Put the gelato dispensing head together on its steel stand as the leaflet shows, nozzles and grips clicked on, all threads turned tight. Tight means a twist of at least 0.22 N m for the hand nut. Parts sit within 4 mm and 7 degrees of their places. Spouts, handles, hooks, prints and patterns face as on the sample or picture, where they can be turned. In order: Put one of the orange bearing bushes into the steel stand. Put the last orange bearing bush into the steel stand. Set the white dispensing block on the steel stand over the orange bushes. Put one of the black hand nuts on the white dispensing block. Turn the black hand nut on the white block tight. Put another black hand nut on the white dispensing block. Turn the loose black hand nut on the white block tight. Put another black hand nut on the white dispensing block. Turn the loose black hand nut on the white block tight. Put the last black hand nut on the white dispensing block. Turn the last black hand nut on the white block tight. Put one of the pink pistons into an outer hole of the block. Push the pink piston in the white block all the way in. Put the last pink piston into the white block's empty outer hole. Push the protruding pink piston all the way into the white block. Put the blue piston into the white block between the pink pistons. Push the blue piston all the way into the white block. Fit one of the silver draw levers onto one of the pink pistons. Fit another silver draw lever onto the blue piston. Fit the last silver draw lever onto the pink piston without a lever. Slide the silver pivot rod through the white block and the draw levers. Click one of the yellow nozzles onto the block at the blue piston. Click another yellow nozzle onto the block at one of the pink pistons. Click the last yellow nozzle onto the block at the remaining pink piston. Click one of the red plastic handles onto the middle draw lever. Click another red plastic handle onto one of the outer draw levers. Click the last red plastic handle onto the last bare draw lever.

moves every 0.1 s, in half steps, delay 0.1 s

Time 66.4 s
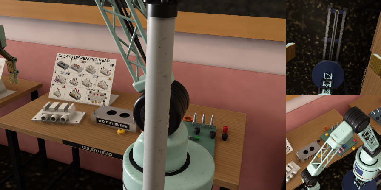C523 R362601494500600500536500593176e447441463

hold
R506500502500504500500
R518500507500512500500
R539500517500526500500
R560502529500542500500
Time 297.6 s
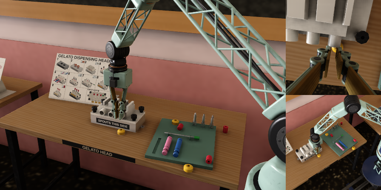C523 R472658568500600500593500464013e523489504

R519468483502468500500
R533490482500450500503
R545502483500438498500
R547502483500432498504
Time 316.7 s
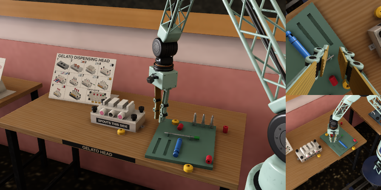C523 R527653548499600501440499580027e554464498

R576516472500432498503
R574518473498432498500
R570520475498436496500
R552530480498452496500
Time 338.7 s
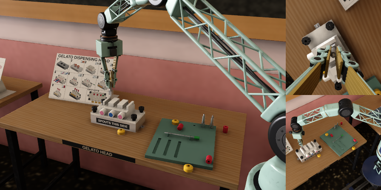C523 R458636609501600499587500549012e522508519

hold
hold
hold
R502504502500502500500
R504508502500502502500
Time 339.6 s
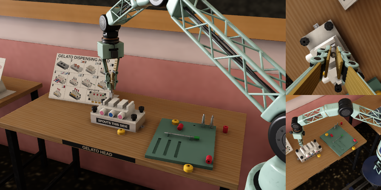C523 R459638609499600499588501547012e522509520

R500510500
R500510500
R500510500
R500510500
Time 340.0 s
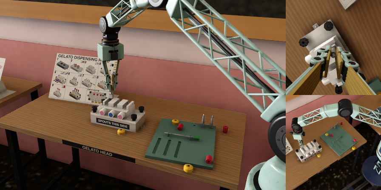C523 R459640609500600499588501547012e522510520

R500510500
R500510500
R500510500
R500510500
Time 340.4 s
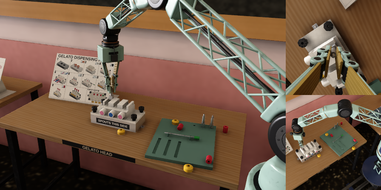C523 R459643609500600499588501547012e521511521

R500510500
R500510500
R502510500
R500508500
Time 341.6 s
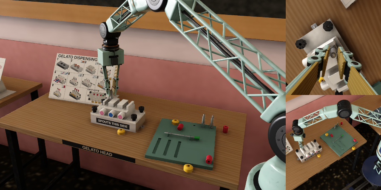C523 R459647609500600500588501547021e521513521

R500484500
R502468500
R506452498
R520450496
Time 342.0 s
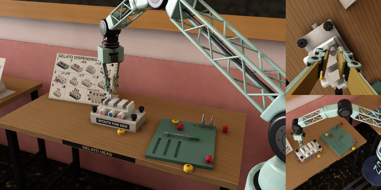C523 R460640609499600500588501547021e522509520

R545468489498498500500
R571490483
R594506477
R610508474500498498500
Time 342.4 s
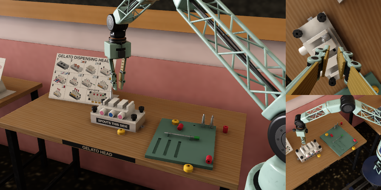C523 R471637606499600500588501548021e528501518

R616508473
R616508473498498498503
R619508471
R618508473496498498500
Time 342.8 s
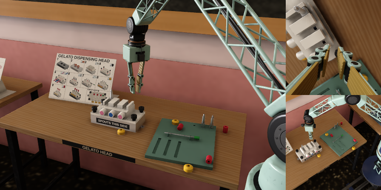C523 R499639599498600501587501549024e545485515

R616508473
R616510473498498496500
R618510473498498496500
R618508473498498496500
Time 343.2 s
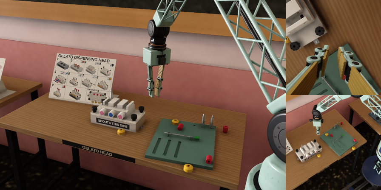C523 R525641593498600501586501550023e559476513

R618510473498498496503
R616510473498498496500
R616510473498498496500
R616508473498496496500
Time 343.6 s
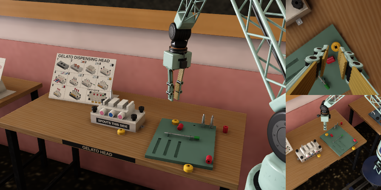C523 R550643587499600501586501552026e573470512

R616508473
R614510474
R608510476
R592514479498498496500
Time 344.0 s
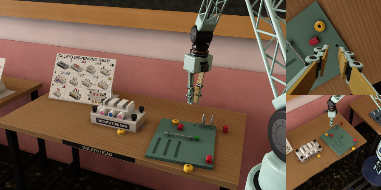C523 R575645581499600501585501553026e587466511

R563526487
R535536493
R512538497
R502528500
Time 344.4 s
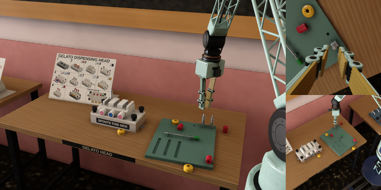C523 R584651579499600500584501554026e592467513

R500514502
hold
R500500500500500500500
hold
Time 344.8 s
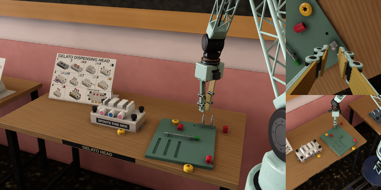C523 R584653579500600500584500554026e591470515

hold
R500508500
R502518502
R502534502
R502546502
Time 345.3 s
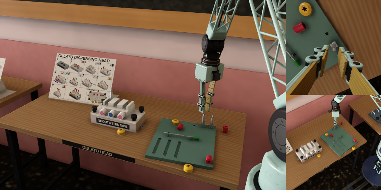C523 R584656580500600500584500554026e591472518

R500546500
R500540500
R500528500
R500520500
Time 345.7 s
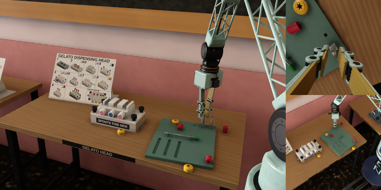C523 R584665579500600500584500554026e591478523

hold
hold
hold
R500500500500500500481
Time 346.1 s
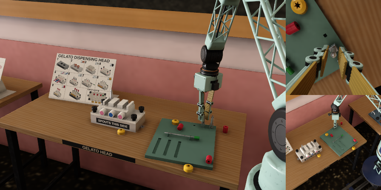C523 R584667579500600500584500554026e590479524

hold
hold
hold
hold
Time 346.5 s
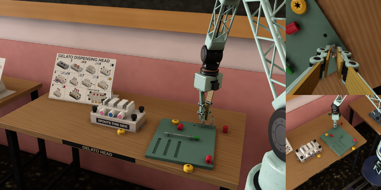C523 R584667579500600500584500554013e590479524

hold
hold
hold
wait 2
R500486500
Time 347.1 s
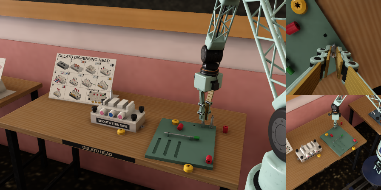C523 R584667579500600500584500554012e591479524

R498472502
R490456501
R478452504
R449456510
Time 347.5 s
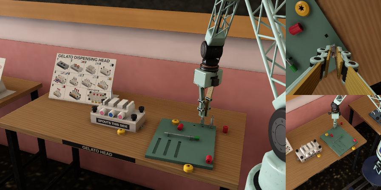C523 R582659580500600500584500554012e590474519

R418466518
R396474522498502500500
R388470524500502500500
R386468524502502502500
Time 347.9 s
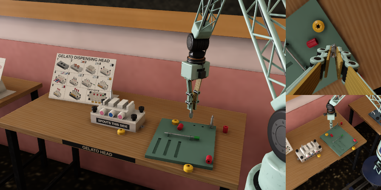C523 R562652584502600499585499553012e577473516

R384470523
R384470525
R384470525502502504500
R386468526
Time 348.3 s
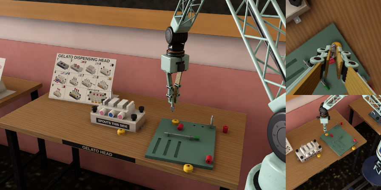C523 R537645590502600499586499551012e563475514

R386470524502502504500
R386470524
R384470525
R384470525502502502500
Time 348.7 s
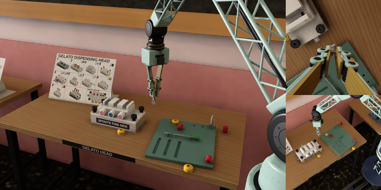C523 R512639595501600499586499551012e550480513

R386468526
R386470526502502504500
R388470526
R396474522
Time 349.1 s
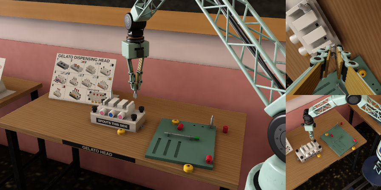C523 R487632600502600499587499549012e538488514

R408480519
R435500513
R461520509502502504500
R486532505
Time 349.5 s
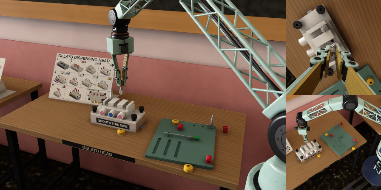C523 R471631603501600499587499549012e529496515

R498528502
R502516500
hold
R502500500
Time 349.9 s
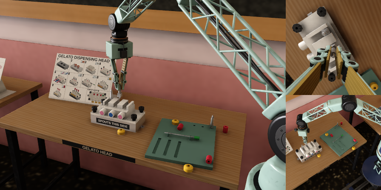C523 R471635603500600500587500548012e529497516

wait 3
R500502500
R502506500
R502508502
R502510502
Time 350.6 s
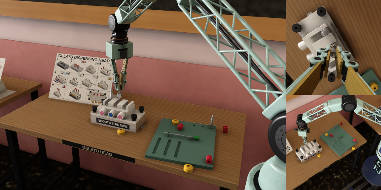C523 R471636603500600500587500548012e529497516

R502510500
R502512500
R500510500
R500510500
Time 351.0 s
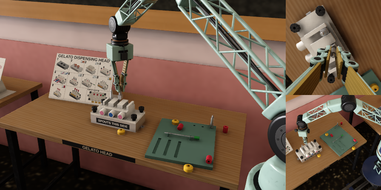C523 R472639604500600500587500548012e529499517

R500508500
R500508500
R500510500
R500510500
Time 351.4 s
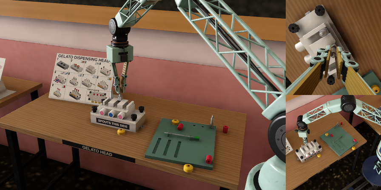C523 R472641604500600500587500548012e528500518

R500510500
R500510500
R500510500
R500510500
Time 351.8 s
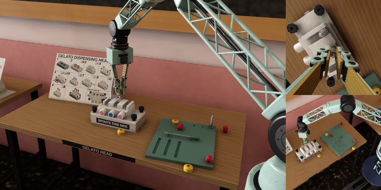C523 R472644604500600500587500548012e528501518

R500510500
R500510500
R500508500
hold
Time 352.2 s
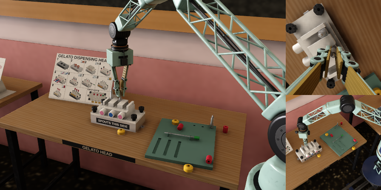C523 R472646604500600500587500548012e528502519

hold
R500502500500502498510
R500502500500502498509
R500502500500500500500
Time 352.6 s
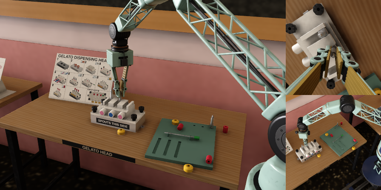C523 R472646604500600500588500548018e527502519

hold
R500498500
R500488500
R500474500
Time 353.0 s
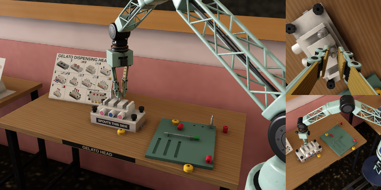C523 R472646604500600500588500548022e528502518

R504456498
R512448497500502500500
R537460491498506500500
R561484487498508500500
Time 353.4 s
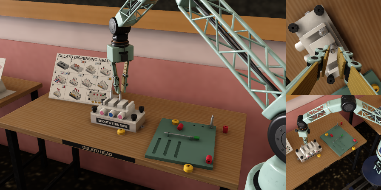C523 R474637603500600500588500547022e531495516

R586502482498512500500
R604506476500514500500
R616506475500514498500
R616508475498516498503
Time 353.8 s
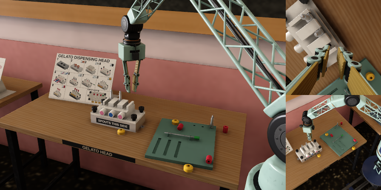C523 R493637599499600501592501539022e543484513

R614510474496516498500
R616510475498516498500
R618510473498516498500
R616508473498516496500
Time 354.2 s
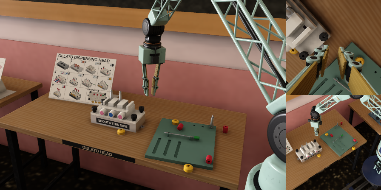C523 R518639593498600501596501527025e557475512

R616510475498516496500
R616510475498516496500
R616510477498516496500
R616510475496514498503
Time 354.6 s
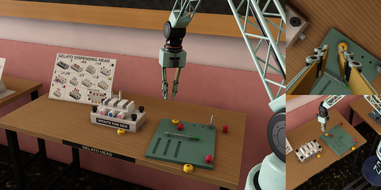C523 R544642587499600501599501515025e571469511

R616510473496514498500
R618510475498516496500
R616508475498516496500
R614510476498516496500
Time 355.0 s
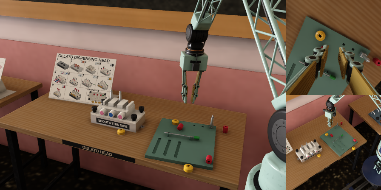C523 R569644582498600500600502504028e586466510

R608510478498516496500
R594510479498514496500
R569522485498510496500
R543534493
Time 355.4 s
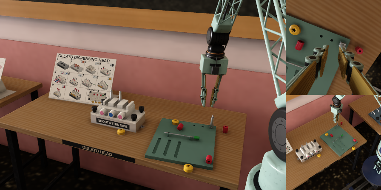C523 R591646577498600500600502493028e598465510

R516538497
R504532498
R500518500
hold
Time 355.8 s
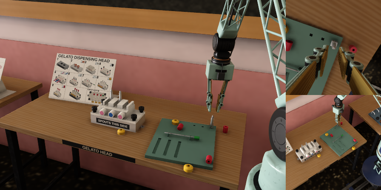C523 R595654576499600499600501492028e598469514

hold
hold
R500508502
R500518502
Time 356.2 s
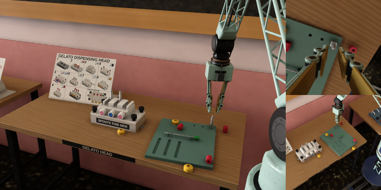C523 R595654576500600500600500492028e598469515

R500536502500498500500
R502546502
R502548502
R500540500
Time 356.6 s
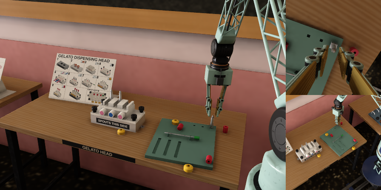C523 R595662577500600499600500493028e598475521

R500528500
R500518500
hold
R500504500
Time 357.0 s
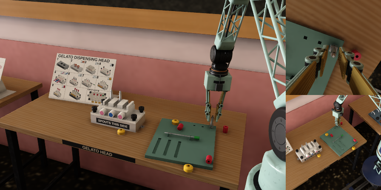C523 R595667577500600499600500493028e598478523

R500500500
R500500500500500500480
hold
hold
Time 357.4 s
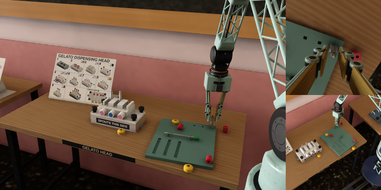C523 R595667577500600499600500493022e598478523

hold
hold
hold
hold
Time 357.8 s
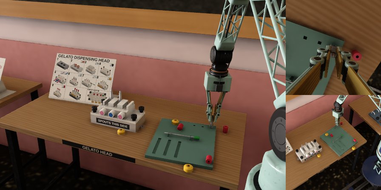C523 R595667577500600499600500493012e598478523

hold
R500488500
R498472500
R490456501500496500500
R478450504500490500500
